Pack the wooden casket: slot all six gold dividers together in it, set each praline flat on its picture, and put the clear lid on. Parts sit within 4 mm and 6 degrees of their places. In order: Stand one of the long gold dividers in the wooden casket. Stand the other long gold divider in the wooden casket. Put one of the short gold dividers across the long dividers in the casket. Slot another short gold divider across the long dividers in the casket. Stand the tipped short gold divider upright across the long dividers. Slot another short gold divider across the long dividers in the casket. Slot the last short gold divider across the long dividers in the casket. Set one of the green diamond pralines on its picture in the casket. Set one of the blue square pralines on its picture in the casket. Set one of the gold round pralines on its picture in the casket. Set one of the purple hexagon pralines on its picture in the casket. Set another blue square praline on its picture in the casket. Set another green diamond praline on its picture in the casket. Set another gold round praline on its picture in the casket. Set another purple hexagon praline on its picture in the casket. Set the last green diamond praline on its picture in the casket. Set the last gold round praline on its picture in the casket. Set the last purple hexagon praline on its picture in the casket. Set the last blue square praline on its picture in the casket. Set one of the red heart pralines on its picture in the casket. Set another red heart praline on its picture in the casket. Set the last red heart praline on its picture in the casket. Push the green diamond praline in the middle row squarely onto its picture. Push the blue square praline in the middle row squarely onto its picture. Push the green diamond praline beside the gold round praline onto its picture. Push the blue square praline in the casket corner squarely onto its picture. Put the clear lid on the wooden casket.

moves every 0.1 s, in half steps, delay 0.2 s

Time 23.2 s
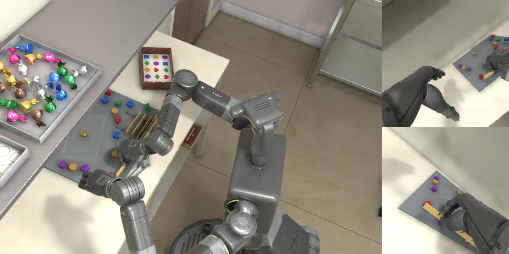C551 R484850489492600503408491539000t515541624i524555625m507553625r490541557l479541552e538806556 L470808430499598518582511444096t515512623i521394624m504394625r487393622l472396602e517812353

R522498623500488500500e590512604
R521498621500488500500e597516595
R521498621500488500500e602512583
R521500621500488500500
R522500623500486500500
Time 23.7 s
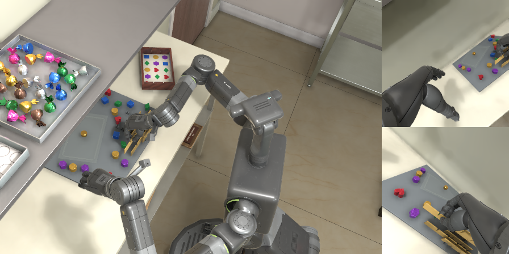C551 R489850518492600502405491529000t515541624i524555625m507553625r490542556l478542551e560809581 L470808430499598518582511444096t515512623i521394624m504394625r487393622l472396602e517813353

R522498623500486500500
R522498625500488500500
R522498623500488500500
R522498623500486500500
R521498621502486502500e584502516
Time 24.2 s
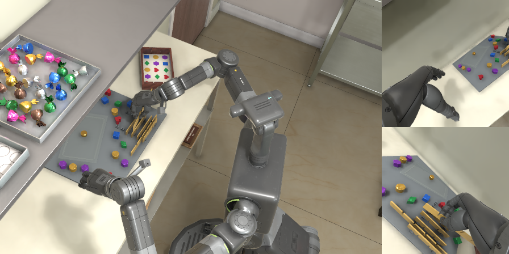C551 R494850548492600501402492518000t515541624i524555625m507553625r490542556l478542551e586813593 L470808430499598518582511444096t515512623i521394624m504394625r487393622l472396602e517813353

R521498621502488502500
R521498621502488500500
R521498619500486500500
R519498621500486500500
R521500621500486500500
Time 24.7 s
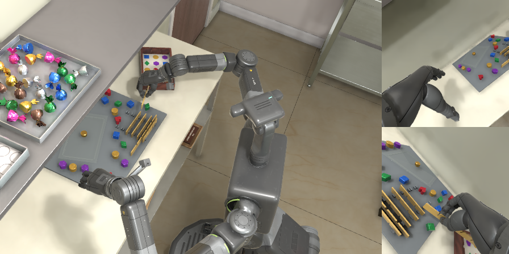C551 R499850578492600500401492507000t515541624i524555625m507553625r490542556l478542551e603815596 L470808430499598518582511444096t515512623i521394624m504394625r487393622l472396602e517812353

R521498621502486502500
R523500618502488502500
R520508607502488500500
R517518593502490500500
R510522567502492500500
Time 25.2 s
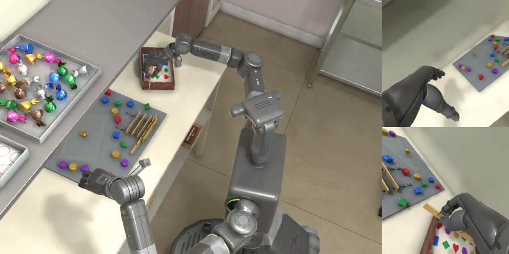C551 R503851608491600499400491497000t515541624i524555625m507553625r490542556l478542551e606816596 L470808430499598518582511444096t515512623i521394624m504394625r487393622l472396602e517812353

R508518541
R505510516
hold
hold
R502496498500498500500
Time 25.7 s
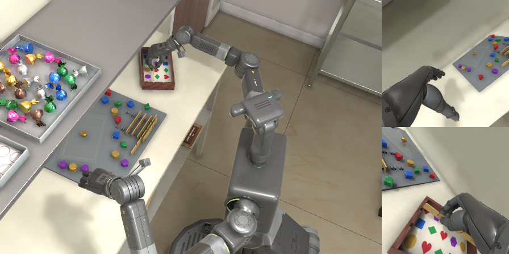C551 R505855621491600499401491492000t515541624i524555625m507553625r490542556l478542551e604817596 L470808430499598518582511444096t515512623i521394624m504394625r487393622l472396602e517812353

hold
R500498498
hold
hold
hold
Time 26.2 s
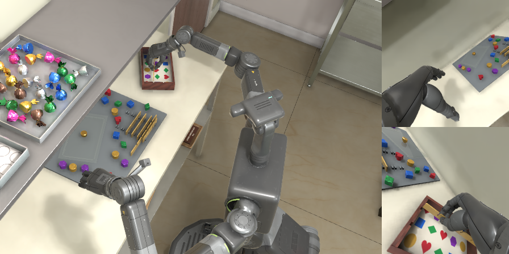C551 R505855621491600499401491491000t515541624i524555625m507553625r490542556l478542551e604817596 L470808430499598518582511444096t515512623i521394624m504394625r487393622l472396602e517812353

R502496496i498493497m499494497r500501500
hold
R502496496
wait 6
R500498498504496500500
R498500498506494499500
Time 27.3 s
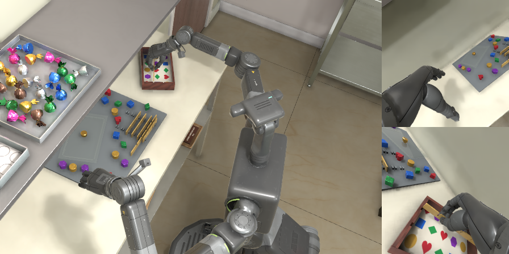C551 R505855620491600499401491491000t515541624i523554625m506553625r490543556l478542551e604817596 L470808430499598518582511444096t515512623i521394624m504394625r487393622l472396602e517812353

R498500498508492499500
R498500498508492499500
R500500498
R500502498
R502504498
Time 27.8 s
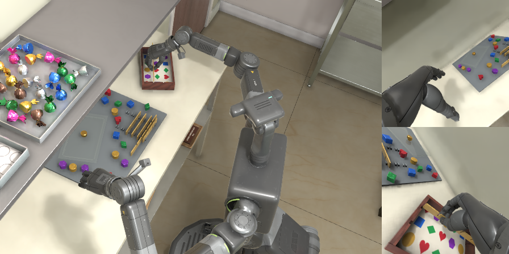C551 R505856621492600504401493485000t515541624i523554625m506553625r490543556l478542551e603817596 L470808430499598518582511444096t515512623i521394624m504394625r487393622l472396602e517812353

R502506496
R501506494500498500500e504494500
R501506494
R502506498496500500500
R502508502494500501500
